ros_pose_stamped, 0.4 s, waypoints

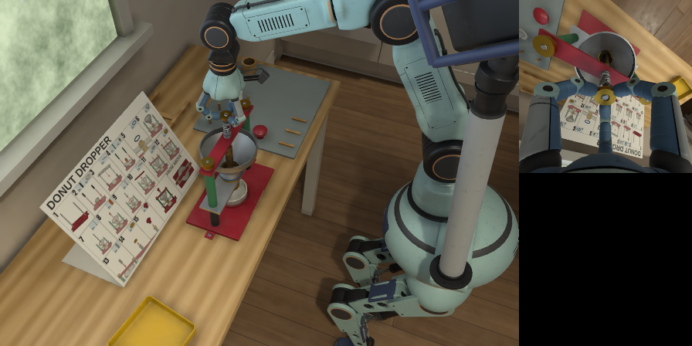R 479 97 302, 0 1 -100, 0 100 1, 25, tips 0 -21 132, 17 10 132, -18 10 132. Base. Camera 86 862 1120, 24 -60 -77, -93 -37 0
pose: {position: {x: 0.4794, y: 0.0972, z: 0.3025}, orientation: {x: 0.001, y: 1.000, z: 0.004, w: 0.002}}
gripper: {position: 0.0249}
thumb: {thumb_x: 0.0000, thumb_y: -0.0210, thumb_z: 0.1321}
index: {index_x: 0.0171, index_y: 0.0101, index_z: 0.1317}
middle: {middle_x: -0.0180, middle_y: 0.0099, middle_z: 0.1320}
base: {forward: 0.0000, left: 0.0000, turn_left: 0.000}

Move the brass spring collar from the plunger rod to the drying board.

pose: {position: {x: 0.4805, y: 0.0770, z: 0.3441}, orientation: {x: 0.001, y: 1.000, z: 0.004, w: 0.002}}
gripper: {position: 0.0099}
thumb: {thumb_x: 0.0000, thumb_y: -0.0183, thumb_z: 0.1302}
index: {index_x: 0.0131, index_y: 0.0081, index_z: 0.1297}
middle: {middle_x: -0.0145, middle_y: 0.0080, middle_z: 0.1304}
